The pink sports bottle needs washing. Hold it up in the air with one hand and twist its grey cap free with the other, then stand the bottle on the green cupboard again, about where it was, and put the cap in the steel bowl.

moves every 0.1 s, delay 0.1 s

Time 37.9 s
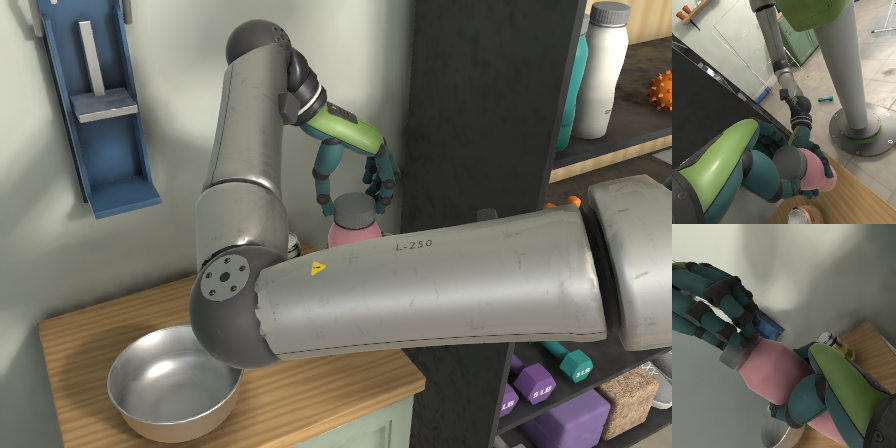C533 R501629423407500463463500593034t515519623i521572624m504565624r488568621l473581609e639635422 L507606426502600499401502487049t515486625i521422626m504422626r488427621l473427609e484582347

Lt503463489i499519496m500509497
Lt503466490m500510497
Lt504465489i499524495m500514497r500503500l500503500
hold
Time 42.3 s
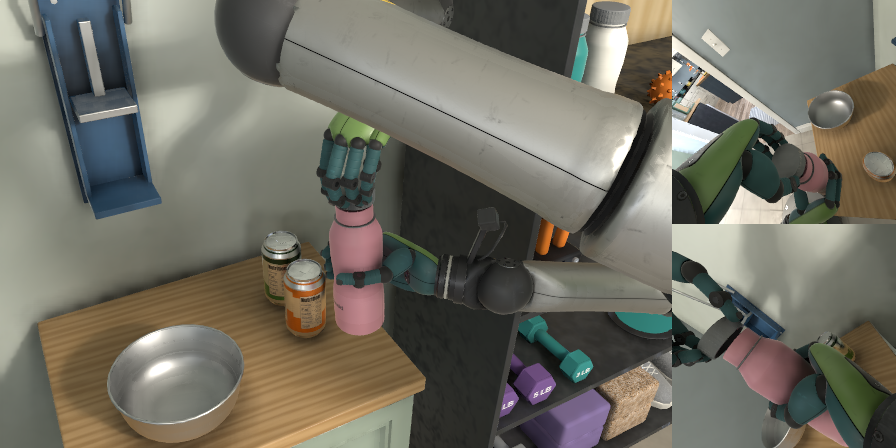C533 R501629423407500463463500593033t516519623i521571624m504563623r488565620l472578608e638635422 L507599426502600499568500573045t516482624i521421626m504422625r487431621l472427609e491533370

R500505501 L498494500e503491499
R500511502 L494490499e504481496
R500520502501500501500 L483492495t501465489i500523495m501513497r500501500e502479490
R500528502e498506480 L470499490500501500500e497487482
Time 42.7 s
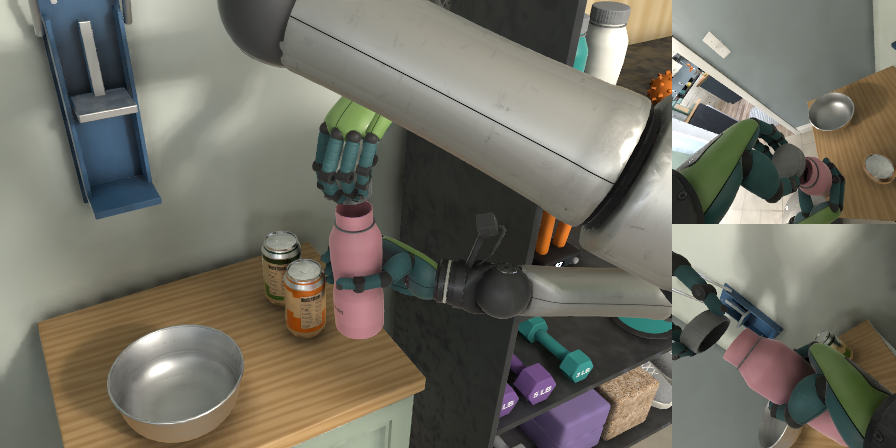C533 R501632424407499463463500593033t516519623i521571624m504563623r488565620l472578608e639635420 L505597426502600499568500573045t516482624i521421626m504422625r487431621l472427609e491529369

R500536502e497498505 L459507486500502500500e490499477
R499536503e494492521 L454512486501503501500e487507475
R500532502501500501500e492491520 L453517485501503501500e487510476
R500525501 L455522485501503501500e488514478
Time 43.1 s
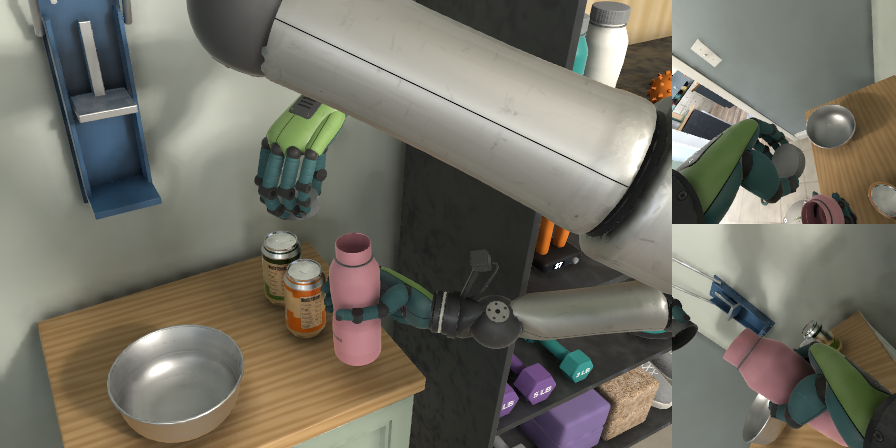C533 R501647425407499463463498593033t516519623i521571624m504563623r488565620l472578608e637635419 L487600420501600499570500571045t514482624i522421626m504422626r487432621l472427609e488527360

R500519501 L459527486501503501500e489520481
R500514500 L461533487500503501500
R500509500 L466537489500503501500
R500506501m500500501l500497500 L468540490501503501500
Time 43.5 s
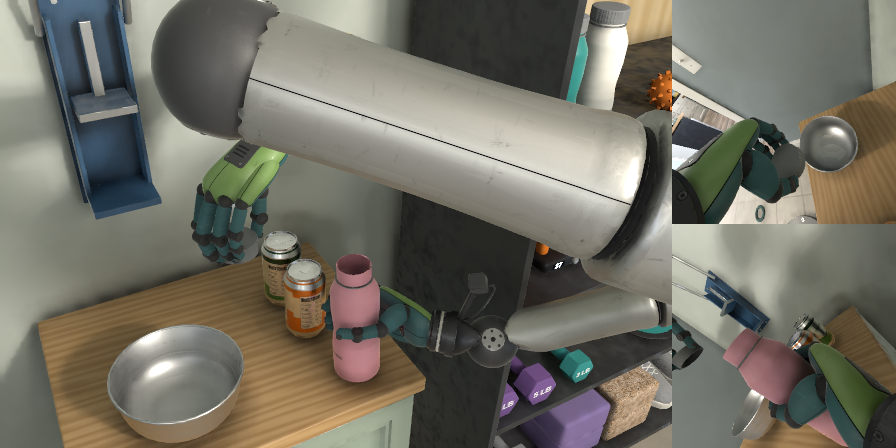C533 R501655425407499463463498593033t516519623i521571624m504563623r488565620l472578608e634633423 L469613414501600499573500568045t514482624i522421626m504422626r487431621l472427609e483534352

L471542490501503501500t504465489r501500500e494527493
L474543491500503501500e495530495
Ri500482496m500498498 L475546492500503501500e496530498
L476545493e498530499
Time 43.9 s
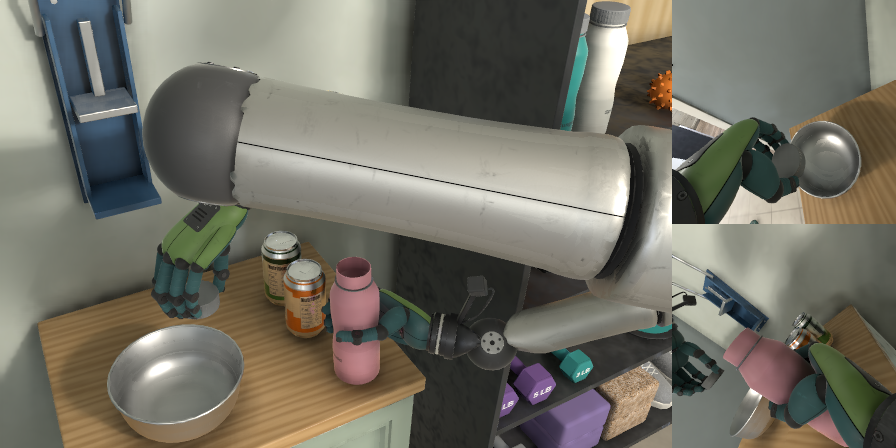C533 R501656426407499463463498593033t516519623i521571624m504563624r488565620l473577608e633632423 L457629410500600499576500565045t515482624i522421626m504422626r488431621l472427609e481546349

L479541494501502500500e499529499
L483536494
L488526496501501501500
L492516498
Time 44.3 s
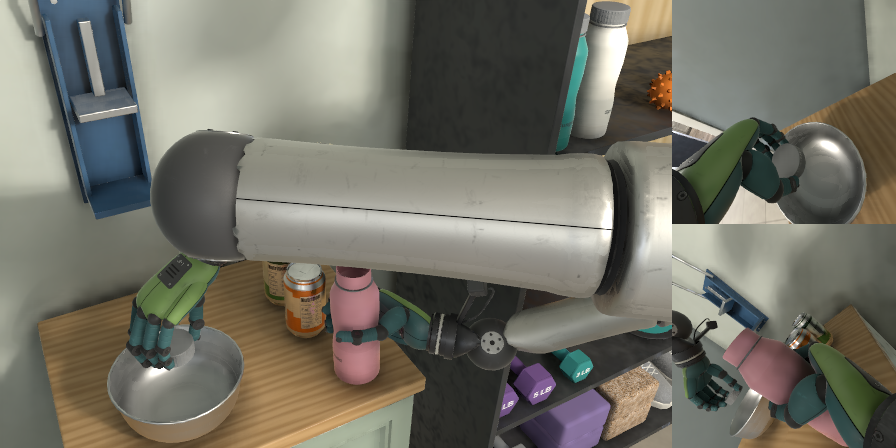C533 R501656426407499463463498593033t516519623i522571624m504563623r488565620l473577608e633632423 L447649407501600500578500562045t515482624i522421626m504422626r488431621l472427609e480557349

L496507499
L499502500500500500500
hold
R500500500
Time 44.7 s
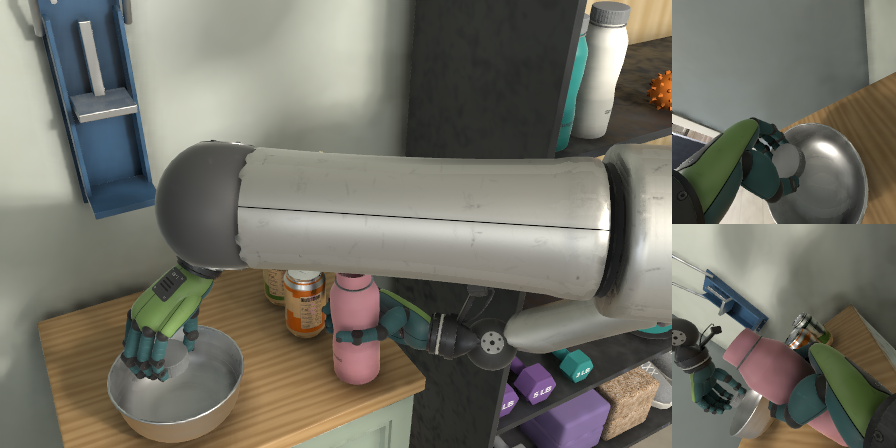C533 R501656426407499463463498593033t516519623i522571624m504563623r488565620l473577608e633632423 L446651407500600500578500562045t515482624i522421626m504422626r488431621l472427609e481560350

Rt501522496i499487498r500497500 L500501500
Rt500508500i500496500m500499500r500499500l500499500 L500504501
Rt500499500i500501500m500501500r500501500l500501500 L500508501
Rm500502500l500502500 L500516502
